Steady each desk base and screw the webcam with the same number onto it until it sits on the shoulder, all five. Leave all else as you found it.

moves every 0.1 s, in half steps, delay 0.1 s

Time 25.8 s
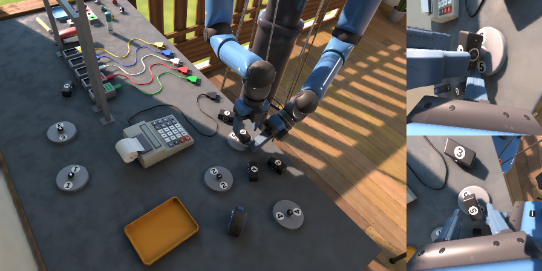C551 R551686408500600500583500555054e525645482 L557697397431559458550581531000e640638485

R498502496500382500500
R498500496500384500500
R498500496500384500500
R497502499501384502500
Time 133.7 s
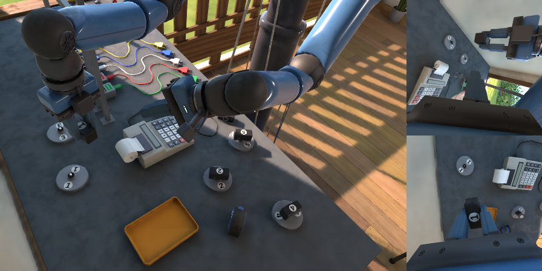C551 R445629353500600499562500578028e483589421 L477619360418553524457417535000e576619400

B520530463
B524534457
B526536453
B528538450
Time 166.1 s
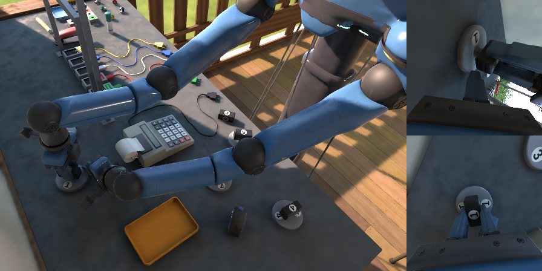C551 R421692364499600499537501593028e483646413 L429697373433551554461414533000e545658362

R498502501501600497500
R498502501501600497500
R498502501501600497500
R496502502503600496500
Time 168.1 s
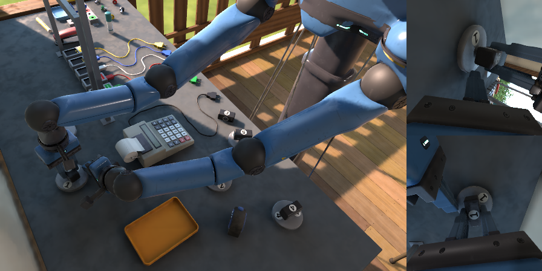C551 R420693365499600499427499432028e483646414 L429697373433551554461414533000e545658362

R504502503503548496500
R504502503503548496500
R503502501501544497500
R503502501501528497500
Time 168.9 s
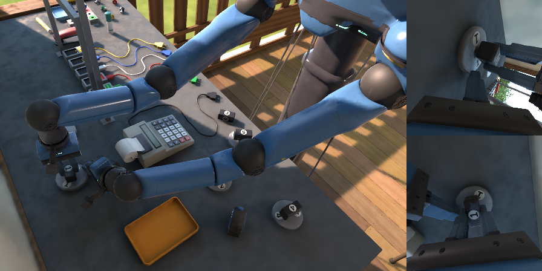C551 R420693366500600500408500460028e483646414 L429697373433551554462414533000e545659362

hold
R498502501500500500515
R497502499500500500500
hold
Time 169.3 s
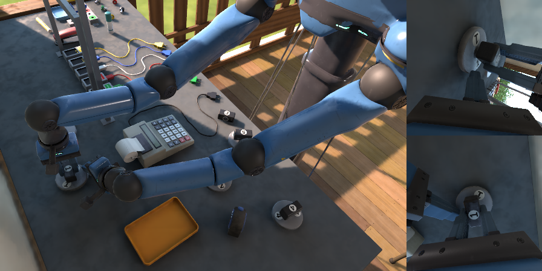C551 R420693366500600500408500460030e482645414 L429697373433551554461414533000e545659362

R500500500
hold
L500498500
L500496500
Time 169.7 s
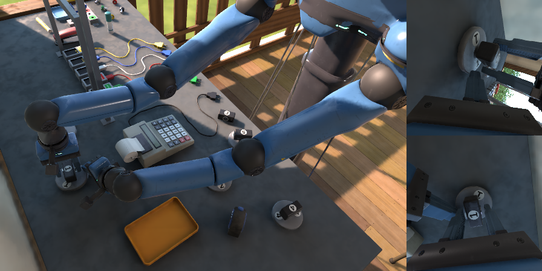C551 R420693365499600500408499460043e483646414 L429697373433551554461414533000e545659362

hold
hold
L501498502
hold
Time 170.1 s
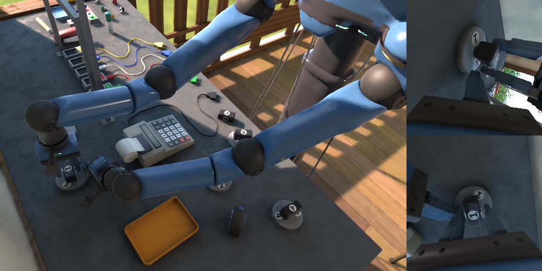C551 R419693365499600500408499460043e483646414 L429697373433551554461414533000e545659362

L500498500
R500492500e500496500 L500492500e499490498
R500480500e500484500 L500482500e500480500
R501470502e500470500 L500470500e500468500
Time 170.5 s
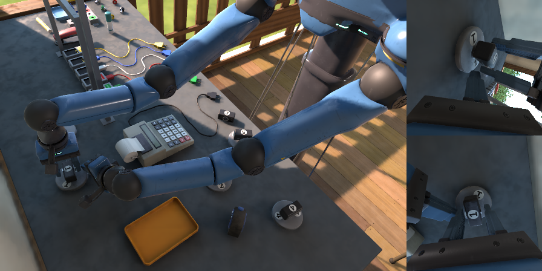C551 R419691365499600500408499460043e483644414 L429695373433551554461414533000e545657362

R501460502e500464500 L503458501e500462500
R501450502e500458500 L503448501e500460500
R502448499e500458500 L501450502e500460500
R502454499e500460500 L500456500e500460500
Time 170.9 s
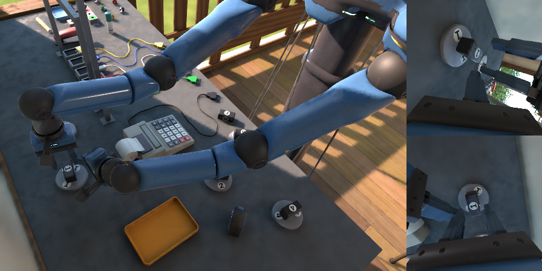C551 R419680366499600500408499460043e482635414 L429684373433551554461414533000e545648362

R500460500e500460500 L500460500e500460500
R500462500e500460500 L500460500e500460500
R500462500e500462500 L500462500e500460500
R501462502e500464500 L501462502e500462500
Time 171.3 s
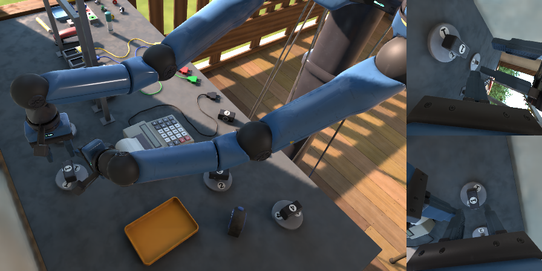C551 R419672365499600500408499460043e482626414 L429675373433551554461414533000e545639362

R501462502e500464500 L501462502e500460500
R500460500e500460500 L500458500e500460500
R500462500e500462500 L500462500e500460500
R500462500e500464500 L502462499e500462500
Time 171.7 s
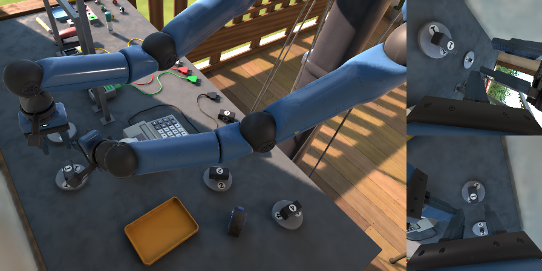C551 R419663366499600500408499460043e482617414 L429667373433551554461414533000e545631362

R500462500e500464500 L502462499e500462500
R502460499e500464500 L500462500e500462500
R503462501e500464500 L501464502e500462500
R501466502e501462502 L501464502e500460500
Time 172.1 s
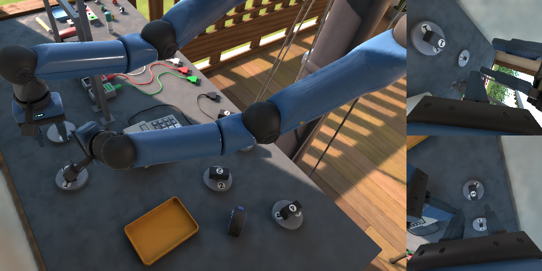C551 R420654365499600500408499460043e483609414 L429658373433551554461414533000e545622362

R500472500e501464502 L501470502e500456500
R500482500e501476502 L500482500e497470499
Le500490500
hold
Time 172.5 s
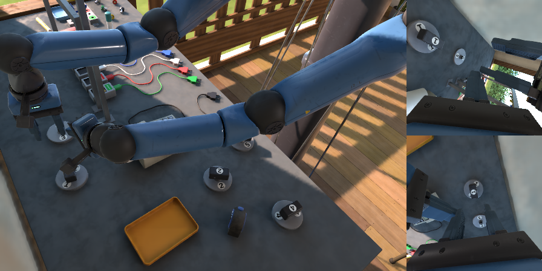C551 R420651366499600500408499460043e483603414 L429654373433551554461414533000e545616362

hold
hold
hold
R496504509501472506540 L512500493496498502500
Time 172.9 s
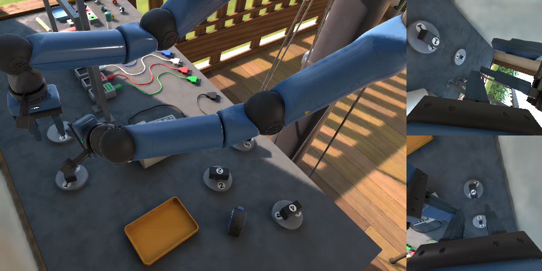C551 R419651365499600500408499460043e483603414 L429654373433551554461414533000e545616362

R488514516505442513540 L523504483495498503500
R480518518509422516540 L529504475493496504500
R471516514513412516540 L531502469491494505500
R465518510517408518540 L537504468491494505500
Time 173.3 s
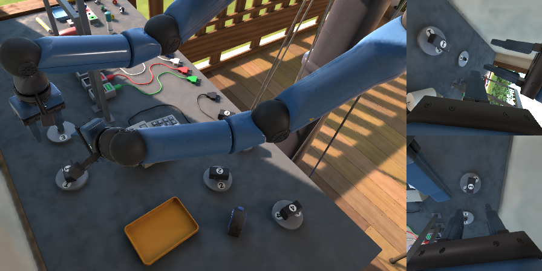C551 R415654369488599502444495418061e485608416 L435655368430552549462415537000e552626362

R462518510519406517533 L540502464493492504500
R463516511524406514500 L543502463492490502500
R465516515527408515500 L548502458494488501500
R470518521531410515500 L552506453496486500500
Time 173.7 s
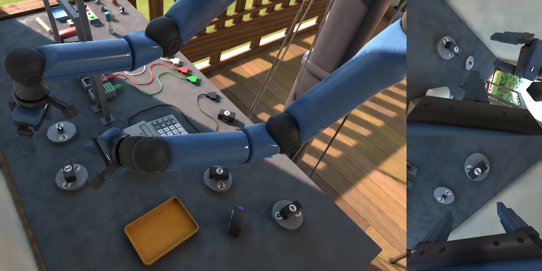C551 R405659372471596505521512403094e485611417 L446656357425553539461417539000e563635362

R473522526535410513500 L555510451497486499500
R480524529536410512500 L556514453499484498500
R484526534541412512500 L555518451501482497500
R492530539544414510500 L555522451504482498500
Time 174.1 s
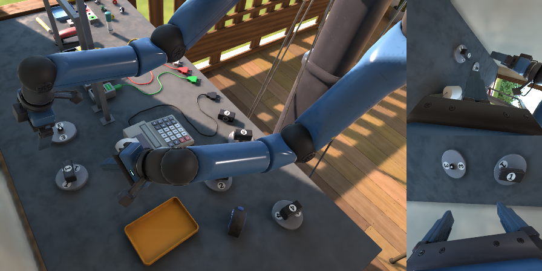C551 R401664378460591508569537438094e489619421 L457659348422555530455417534000e574643363

R495532541546416509500 L554524452504482498500
R502532545549418510500 L553528455505480497500
R505532547552420508500 L553530455505478497500
R512534551556422506500 L553532455505478497500
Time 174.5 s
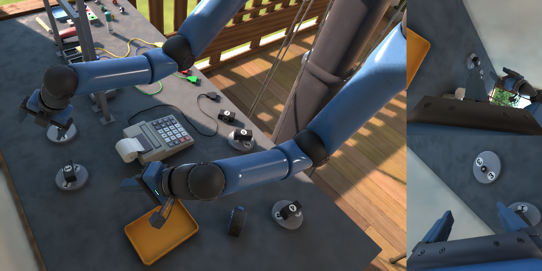C551 R401671388447584512585552507094e497631428 L469665337419555519449417524000e585649364

R514536551558422507500 L549532457508478498500
R516538550560424506500 L543528463508480498500
R515538549562426505500 L537524468506484499500
R511538544563430502500 L529518475506488499500
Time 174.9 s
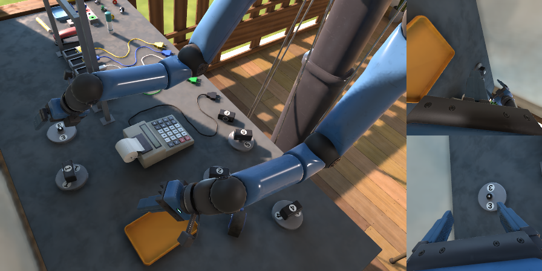C551 R405680399436576514558535573094e508642436 L479672328417556510445417511000e593652366

R507538537560438501500 L522512479504490500500
R497534524548452501500 L518508483504492498500
R492528514535466501500 L514506488504496498500
R494514506519482501500
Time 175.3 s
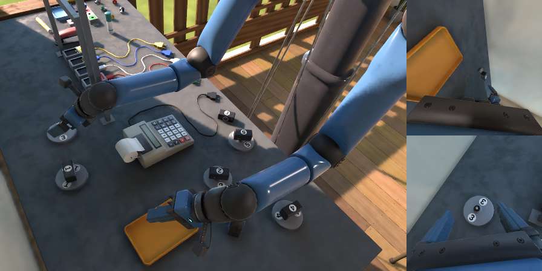C551 R405687405430570516524502597094e512646440 L483674324417556507444417505000e596653367

R499504503 L502502499
hold
hold
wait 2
R494512501
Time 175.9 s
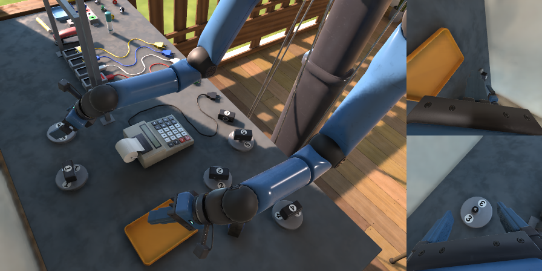C551 R404688405430569516522500597094e512646441 L484674324417556507444417505000e596653367

R486526503
R481532506
R480532504 L500498500
R481528503
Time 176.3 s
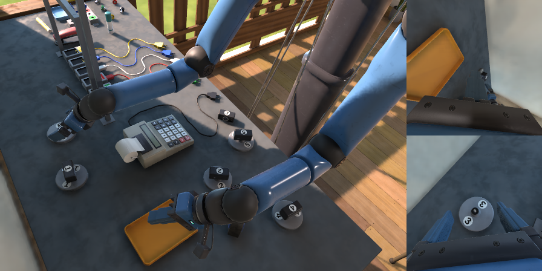C551 R401694406430569516523500597094e509644439 L483674324417556507444417505000e596653367

R486524503
R490516503
R492510502
R496506502
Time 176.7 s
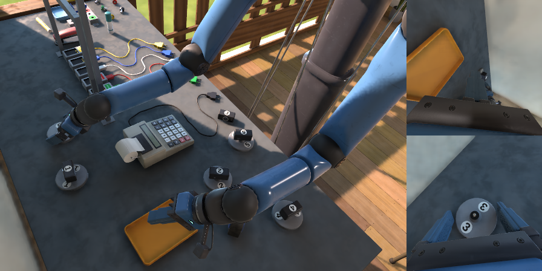C551 R398698407430569516522500597094e506642439 L483674324417556507444417505000e596653367

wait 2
R500500500500500500460
R500500500500500500460
R500498500500500500460
hold
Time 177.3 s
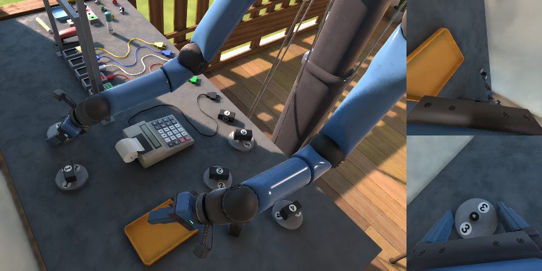C551 R398699407430569516522500597094e506642439 L483674324417556507444417505000e596653367

R500500500500500500460
R500500500500500500490
R500500500500500500490
R500500500500500500490
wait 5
R502474495494504501500
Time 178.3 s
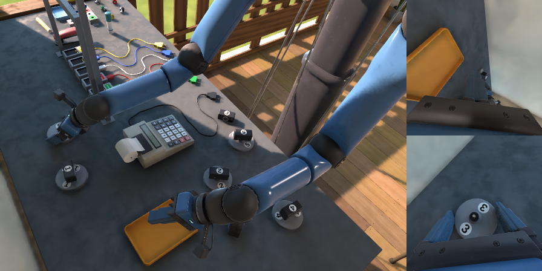C551 R398699407430569516522500597089e505642438 L484674324417556507444417505000e596653367

R505446484489506501500
R510428456488500502500
R519426430488494502500
R530436406491484500500
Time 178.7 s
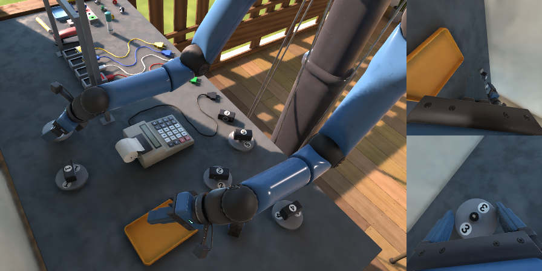C551 R400686398429570510522509597089e508642437 L483674324417556507444417505000e596653367

R542452390496476500500
R556466390497474499500
R568474394498472501500
R579482402501472502500
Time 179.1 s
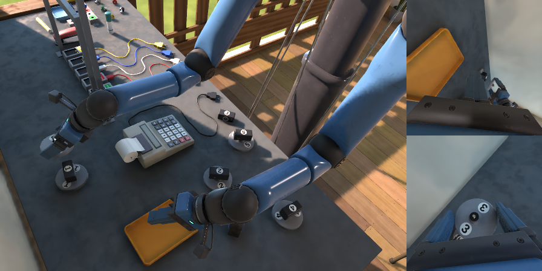C551 R412677373429570494503511599089e512642431 L483674324417556507444417505000e596653367

R591488412503472501500
R599492423503472501500
R603498434503472501500
R603510446503474501500
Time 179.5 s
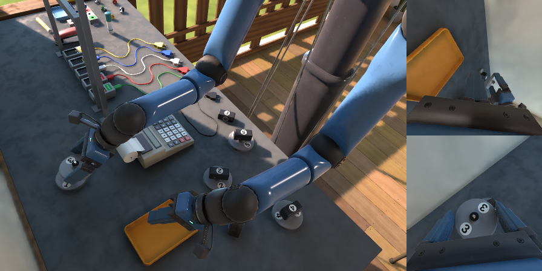C551 R433676355431570481482509598089e522646430 L483674324417556507444417505000e596653367

R599520460504474503500
R583538473506474503500
R567554484506476503500
R543566495506480503500
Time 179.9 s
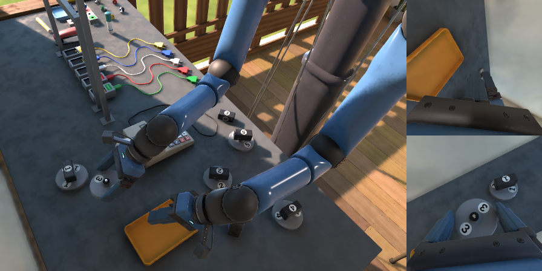C551 R453686348435569470461504592089e531650435 L484674324417556507444417505000e596653367

R523570504506484503500
R510558506504490503500
R503542505501494502500
R499524503
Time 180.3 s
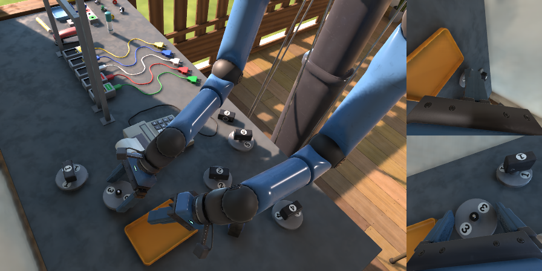C551 R455699349436569467455500589089e533651437 L483674324417556507444417505000e596653367

R499510503
hold
hold
R501500502500500500510
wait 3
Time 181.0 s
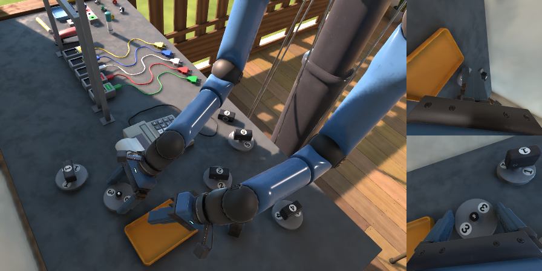C551 R455699349436569467455500589089e532651437 L483674324417556507444417505000e596653367

hold
hold
hold
hold
R510476501498504496500
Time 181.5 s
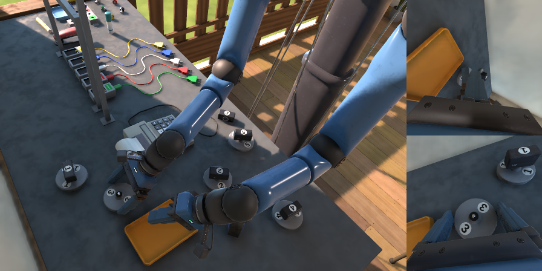C551 R455699349436569467455501589094e532651438 L483674324417556507444417505000e596653367

R517450502493510492468
R519432494488518482500
R523424487485528469500
R541430491482542455500
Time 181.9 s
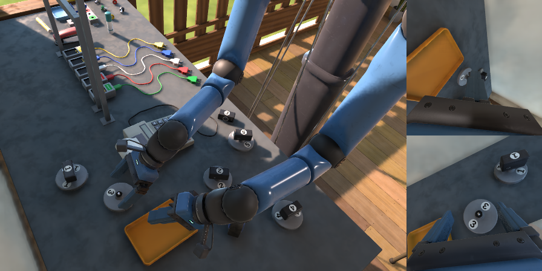C551 R459685348441575469468514594094e532650436 L484674324417556507444417505000e596653367

R561444503479550445500
R579464536483540452500
R593484570490528465500
R594498588495520475500
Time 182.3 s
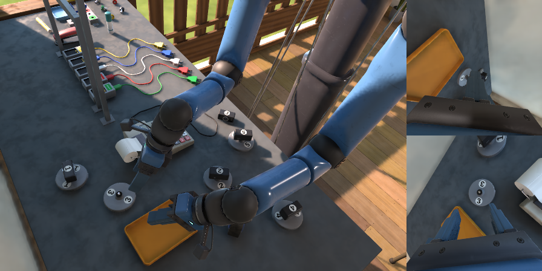C551 R476677355461588474505531595062e534652438 L483674324417556507444417505000e596653366

R590502594498514480500
R585506597502510483500
R582510596503508485500
R581512597506508485500
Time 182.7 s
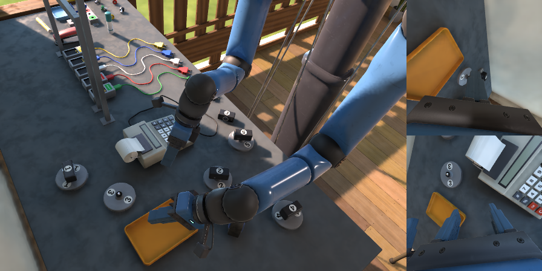C551 R495678377470592476517530594062e544656456 L484674324417556507444417505000e596653367

R580512600507506484500
R579512603509504484500
R577514604512502484500
R577514604513502486500
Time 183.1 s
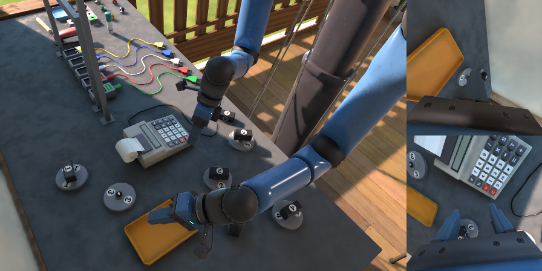C551 R513680399480597483523521595062e553656476 L484674324417556507444417505000e596653366

R577516604513500486500
R576518605515498485500
R574518601514498483500
R565520590513498486500
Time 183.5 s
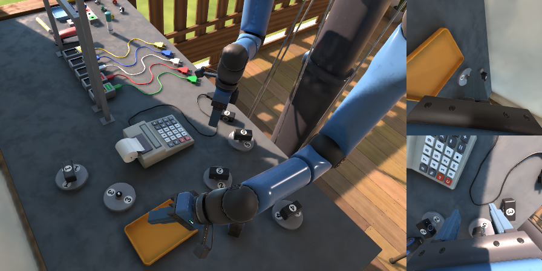C551 R530684421491599492524510596062e560650498 L484674324417556507444417505000e596653367

R552520574511498487500
R538520552509502488500
R524516532509504491500
R511510517
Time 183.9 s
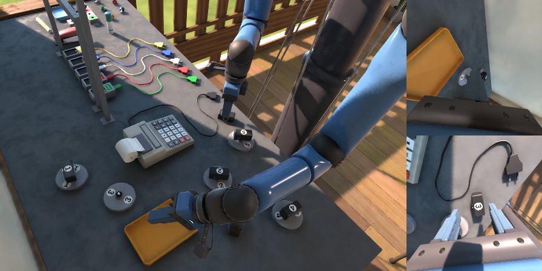C551 R539688434499600499526501597062e561644509 L484674324417556507444417505000e596653367

hold
hold
hold
R500516500500500500490
R500534500
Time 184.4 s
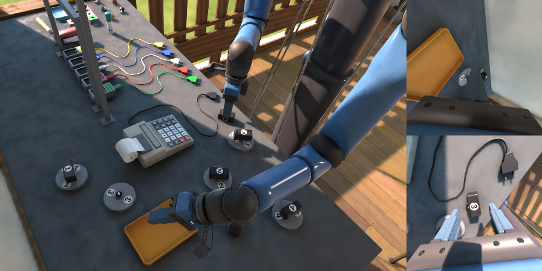C551 R539690434500600500526500597062e562644510 L484674324417556507444417505000e596653367

R498538501
R498536501
R500528500
R502518499
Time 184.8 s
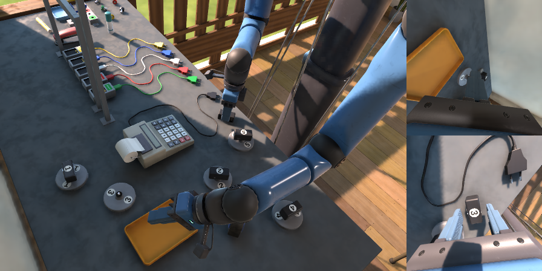C551 R539697434500600500526500597052e562643511 L484674324417556507444417505000e596653367

R500508500
R500502500
hold
R500500500500500500460
R500500500500500500460
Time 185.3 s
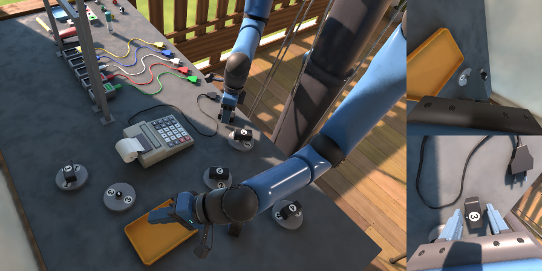C551 R539699434500600500526500597052e562643511 L484674324417556507444417505000e596653367

R500500500500500500460
hold
hold
R501498502500500500463
hold
